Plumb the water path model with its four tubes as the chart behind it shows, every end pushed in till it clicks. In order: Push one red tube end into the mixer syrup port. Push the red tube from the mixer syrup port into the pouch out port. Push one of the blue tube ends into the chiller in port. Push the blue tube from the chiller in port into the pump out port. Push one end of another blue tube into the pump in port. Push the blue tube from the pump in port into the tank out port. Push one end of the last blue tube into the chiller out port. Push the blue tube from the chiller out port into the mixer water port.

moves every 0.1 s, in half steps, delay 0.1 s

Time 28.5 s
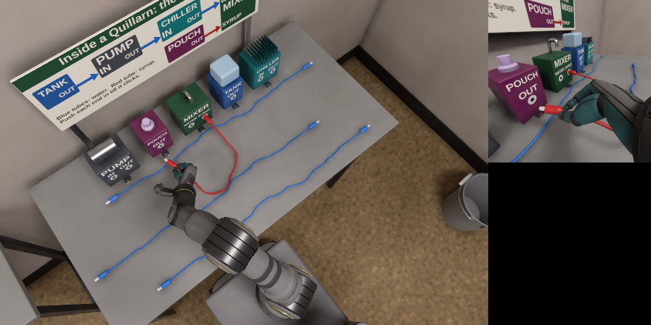C569 R455772350448566553571500570000t514531605i514547606m505536558e498679277

R475518529498544500500
R479516523498536500500
R484512516500526500500
R490508510500516500500
hold
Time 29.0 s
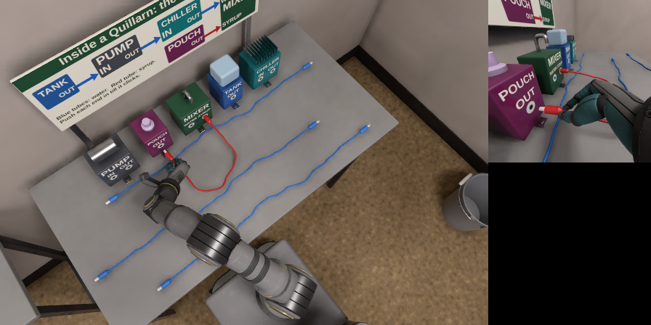C569 R451775355462567564586500551000t514531605i514547606m505536558e491687281

R498500502500504500500
R500498502
hold
hold
hold
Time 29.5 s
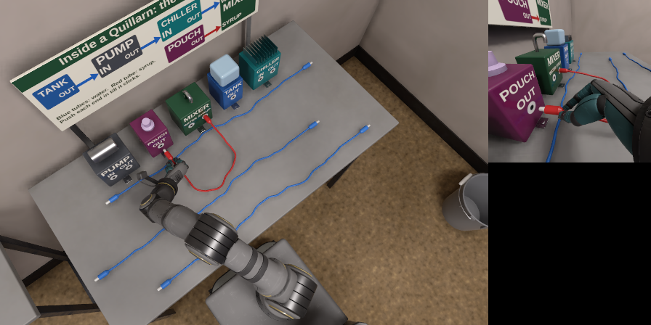C569 R451775356463567565587500549000t514531605i514547606m505536558e490688281

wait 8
R496502506502502502500
R490502512506502504500
R486502516
R486502516504502504500
R490500514
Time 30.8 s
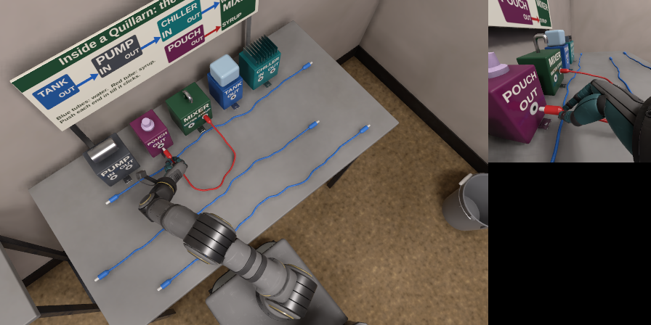C569 R450775357463565566587500549000t514531605i514547606m505536558e489689281

R492500512
R494500510
R494500510502498502500
R496500508512494508500
R498502506522490513500
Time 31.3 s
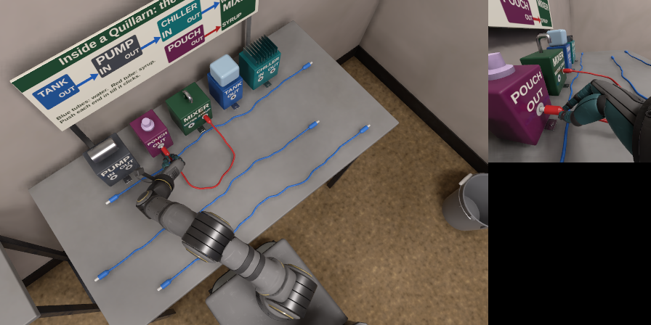C569 R448775359462564567588501548000t514531605i514547606m505536558e488691282

R498504504531488519500
R498504504535486523500
R498506504537486525500
R498506506537486525500
R498506506537486525500
